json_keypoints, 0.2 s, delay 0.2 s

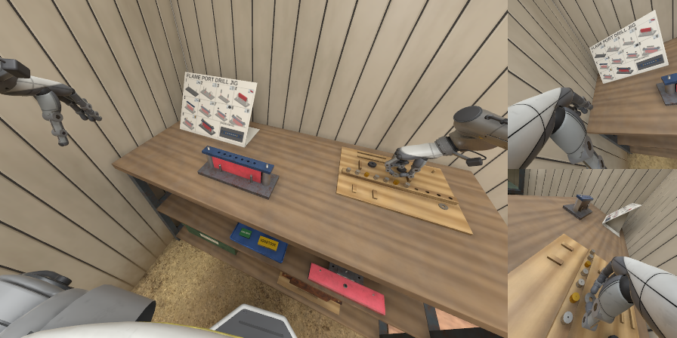R 710 -407 46, -1 0 -100, 27 96 0, 7, tips 17 33 123, 18 67 124, 7 47 73, -11 44 64. L 415 560 284, 0 0 -100, -94 -35 0, 104, tips 9 10 133, 25 -112 135, 6 -113 135, -11 -113 131. Base. Camera 135 20 517, 70 17 -69, 24 -97 0
{"right": {"points": [710.4, -407.5, 165.6, 706.0, -420.5, 45.6, 713.5, -394.0, 45.6], "thumb": [16.8, 33.3, 122.7], "index": [18.3, 66.8, 123.9], "middle": [6.6, 47.1, 72.6], "ring": [-10.7, 44.3, 64.4]}, "left": {"points": [414.8, 560.3, 404.2, 356.9, 538.9, 284.2, 472.9, 581.8, 284.3], "thumb": [8.8, 9.9, 133.1], "index": [24.9, -112.5, 134.8], "middle": [6.5, -112.6, 135.3], "ring": [-11.4, -113.3, 131.3]}, "base": [0.0, 0.0, 0.000]}

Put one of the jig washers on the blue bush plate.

{"right": {"points": [699.8, -320.3, 191.0, 695.4, -331.9, 71.1, 702.7, -309.4, 71.0], "thumb": [16.9, 36.2, 122.0], "index": [18.3, 64.9, 122.9], "middle": [6.6, 47.2, 72.4], "ring": [-10.7, 44.5, 64.4]}, "left": {"points": [414.5, 560.8, 404.0, 356.7, 539.4, 283.9, 472.7, 582.3, 284.1]}, "base": [0.0, 0.2, 0.000]}
